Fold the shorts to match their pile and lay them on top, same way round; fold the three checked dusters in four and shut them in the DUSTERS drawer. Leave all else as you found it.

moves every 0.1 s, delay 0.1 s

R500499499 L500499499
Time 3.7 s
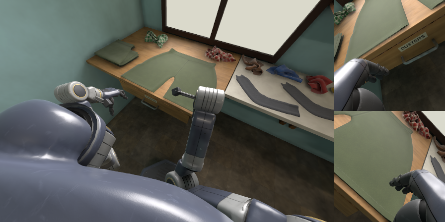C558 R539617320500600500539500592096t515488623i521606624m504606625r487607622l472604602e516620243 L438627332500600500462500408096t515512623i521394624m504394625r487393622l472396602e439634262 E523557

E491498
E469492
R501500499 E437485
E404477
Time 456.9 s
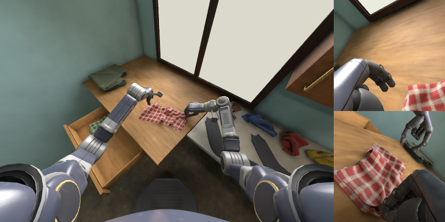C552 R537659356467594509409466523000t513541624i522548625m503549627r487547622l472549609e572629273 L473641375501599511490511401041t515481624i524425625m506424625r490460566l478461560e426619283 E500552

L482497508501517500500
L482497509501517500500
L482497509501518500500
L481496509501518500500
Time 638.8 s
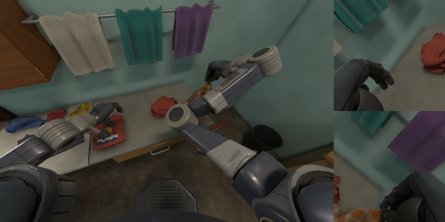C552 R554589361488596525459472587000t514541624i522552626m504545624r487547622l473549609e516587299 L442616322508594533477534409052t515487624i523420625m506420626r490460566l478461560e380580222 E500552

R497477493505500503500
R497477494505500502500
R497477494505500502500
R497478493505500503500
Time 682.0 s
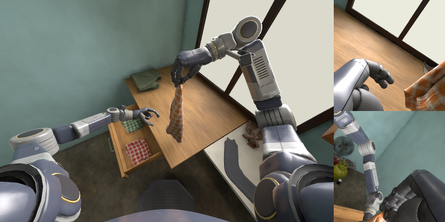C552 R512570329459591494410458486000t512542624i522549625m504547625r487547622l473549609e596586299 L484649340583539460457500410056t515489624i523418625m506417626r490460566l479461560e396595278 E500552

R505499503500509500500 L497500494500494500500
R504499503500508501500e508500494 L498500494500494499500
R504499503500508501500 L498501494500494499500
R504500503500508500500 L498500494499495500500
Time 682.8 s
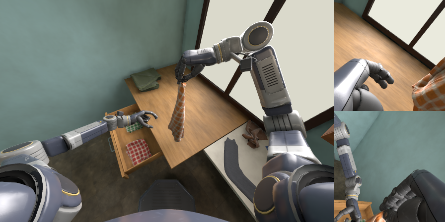C552 R515570333458591503410458507000t512542624i522549625m504547625r487547622l473549609e601587294 L482649337589537473471500404056t515489624i523418625m506417626r490460566l479461560e391598268 E500552

hold
hold
hold
hold
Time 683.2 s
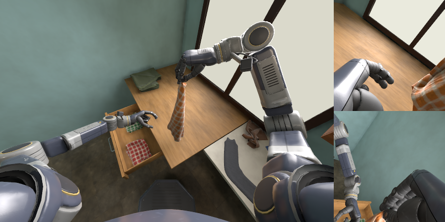C552 R515570333458591503410458507000t512542624i522549625m504547625r487547622l473549609e602587294 L482649337589537474472500404056t515489624i523418625m506417626r490460566l479461560e391598268 E500552

hold
hold
hold
hold
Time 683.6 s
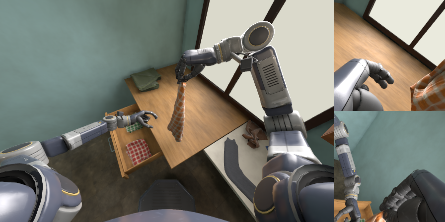C552 R515570333458591503410458507000t512542624i522549625m504547625r487547622l473549609e602587294 L482649337589537474472500404056t515489624i523418625m506417626r490460566l479461560e391598268 E500552

hold
hold
hold
hold
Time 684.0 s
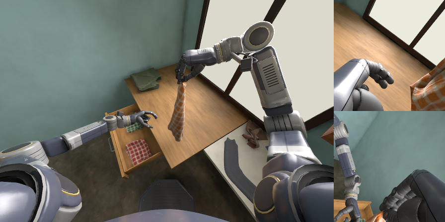C552 R515570333458591503410458507000t512542624i522549625m504547625r487547622l473549609e602587294 L482649337589537474472500404056t515489624i523418625m506417626r490460566l479461560e391598268 E500552

hold
hold
hold
hold
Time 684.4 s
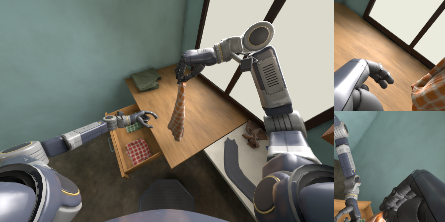C552 R515570333458591503410458507000t512542624i522549625m504547625r487547622l473549609e602587294 L482649337589537474472500404056t515489624i523418625m506417626r490460566l479461560e391598268 E500552

hold
hold
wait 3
R500500498500498500500 L501500499500501500500t500494500i500506500m500506500
R499500498500497500500 L501500499500502500500i500511500m500512500
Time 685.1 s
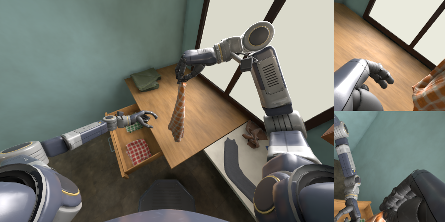C552 R515570333458591503410458507000t512542624i522549625m504547625r487547622l473549609e602587294 L482649337589537474472500404056t515489624i523418625m506417626r490460566l479461560e391598268 E500552

R498499497500496500500 L501499500500503500500t500494500
R498499496500494500500 L502498500500504499500t500496500i500505500m500506500
R498499497500493500500 L502499500500504499500t500496500i500502500
R498499497500494500500 L502499500500504500500
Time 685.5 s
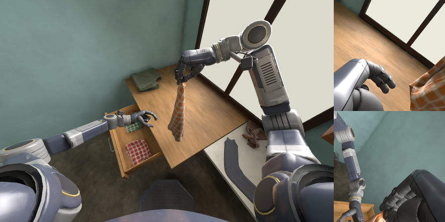C552 R515570332458591500409458501000t512542624i522549625m504547625r487547622l473549609e600587295 L482649337588537469467500406039t515483624i523428625m506429626r490460566l479461560e392597270 E500552

R497499497500494500500 L502499500500505500500t500496500
R497500496500493499500 L502499500500505499500t500498500i500502500m500502499l500500499
R498500496500494500500 L501499500500504499500t500493499i500504499m500504498r500500498l500500498
R498499496500494500500 L502499499499504500500t500499500i500501500m500501500r500500499l501500500
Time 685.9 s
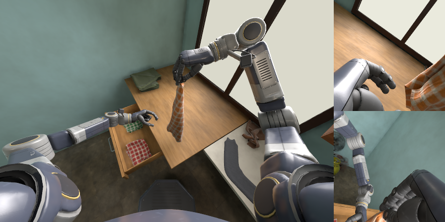C552 R513570331459591496409458492000t512542624i522549625m504547625r487547622l473549609e597586298 L483649338586536463461500408035t515479624i523429625m506429626r490460566l479461560e394597274 E500552

R498499497500494500500 L502499500499504500500i500499500m500499500r500500501l501500501
R498499497501493500500 L502499500500504499500m500498501r500500501
R497499497500493500500 L502499500500504499500
R497500497500494500500e495495505 L503499499500505499500
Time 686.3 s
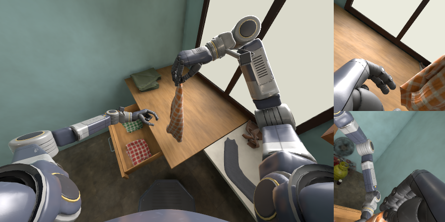C552 R512570330459591492411458483000t512542624i522549625m504547625r487547622l473549609e595585300 L484649338584535458455500411032t515477624i523430625m506430625r490460566l479461560e396596277 E500552

R498500496500494500500 L502499500500504500500
R498499496500494500500 L502499500500504500500
R498499496500494500500 L502499500500504499500
R498499497500494499500 L502499500500504499500
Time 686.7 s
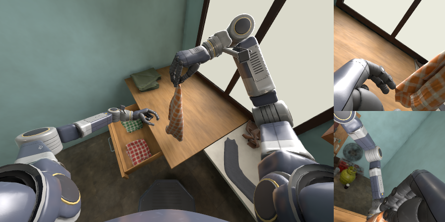C552 R511570329460591488413458474000t512542623i522549625m504547625r487547622l473549609e593584302 L484649338581534452449500414033t515477624i523429625m506429625r490460566l479461560e398596280 E500552

R497500497500493499500 L502499500499505500500
R497500497500493500500 L502499500499505500500
R498499496500494500500 L502499500500504499500
R498499496500494500500 L502499499500504499500
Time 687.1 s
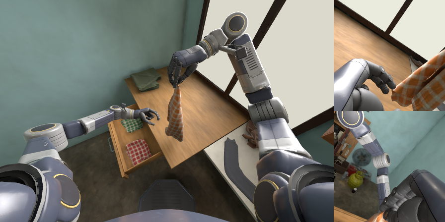C552 R510570328462591484416459465000t512542623i522548625m504547625r487547622l473549609e589582304 L485648338577533446443499418033t515477624i523429625m506429625r490460566l479461560e401596284 E500552

R498499496500494500500 L502499499500504499500
R497500497500494500500 L502499500500504500500
R498500497500493500500 L503499500500504500500
R498499496500493500500 L503499500500504499500
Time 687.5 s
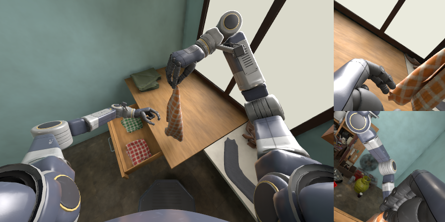C552 R509570327464591481419459458000t511542623i522548625m504547625r487547622l473549609e586581306 L486648338574532441438500421033t515477624i523429625m506429625r490460566l479461560e404596287 E500552

R498499497501495500500 L502499499500504499500
R499499497500497500500 L501499499
L501499499500501500500
hold
